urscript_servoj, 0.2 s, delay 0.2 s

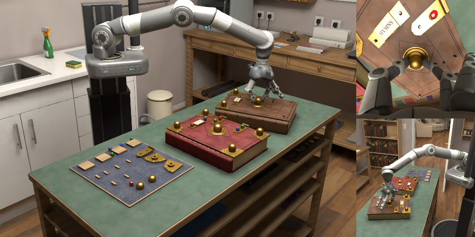R joints -59 67 17 49 -40 78 -44, 364 675 964, 0 -1 -100, -8 100 -1, 30, tips 0 -27 175, 30 120 161, 0 26 178, -30 116 164. Torso joints 866. Base. Camera 1832 -204 1616, -87 27 -42, 30 95 0
servoj([-1.0216, 1.1693, 0.3043, 0.8616, -0.6951, 1.3619, -0.7658])
rq_move(205)
set_thumb([0.000, -0.027, 0.175])
set_index([0.030, 0.120, 0.161])
set_middle([0.000, 0.026, 0.178])
set_ring([-0.030, 0.116, 0.164])
set_torso([0.866])
set_base([0.000, 0.000, 0.0000])

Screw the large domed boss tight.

servoj([-1.0731, 1.1564, 0.1727, 0.8624, -0.5523, 1.3424, 0.0272])
rq_move(229)
set_thumb([0.000, -0.023, 0.174])
set_index([0.030, 0.107, 0.170])
set_middle([0.000, 0.017, 0.176])
set_ring([-0.030, 0.109, 0.169])
set_base([0.000, 0.000, -0.0003])
